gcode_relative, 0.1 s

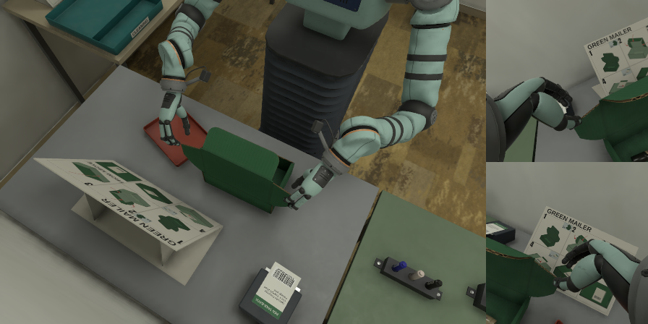R 575 -151 225, 18 42 -89, 98 -7 17, 30, tips 12 18 105, 17 61 105, 4 61 105. L 571 165 226, 19 -42 -89, -98 -9 -17, 31, tips 13 -17 104, 18 -61 106, 4 -60 105. Base. Camera 891 225 983, -39 -24 -89, -51 86 -1

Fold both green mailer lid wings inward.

T1 G91 G1 X0.6 Y1.4 Z-1.2 A0.0 B0.0 C0.0 S26.5
T1 M100 (thumb) 0.9 4.2 0.0
T1 M100 (index) 0.0 -2.0 0.0
T1 M100 (middle) 0.0 -2.0 0.0
T2 G91 G1 X-0.9 Y-0.8 Z-2.1 A0.0 B0.0 C0.0 S27.4
T2 M100 (thumb) 0.0 -3.1 0.2
T2 M100 (index) 0.1 4.4 0.1
T2 M100 (middle) 0.0 2.0 0.0
